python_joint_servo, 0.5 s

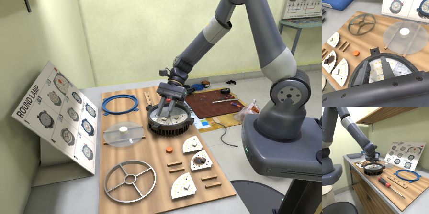R joints 20 39 102 -118 -58 -132, 494 18 90, 28 69 -67, 92 -38 0, 29. Torso joints 501. Camera 384 696 545, 15 -84 -52, -99 -16 -2
arm.servo_j([0.351, 0.679, 1.779, -2.061, -1.008, -2.297])
arm.gripper.move(0.029)
torso.move(0.501)

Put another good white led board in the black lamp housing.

arm.servo_j([0.041, 0.609, 1.905, -1.742, -0.841, -2.366])
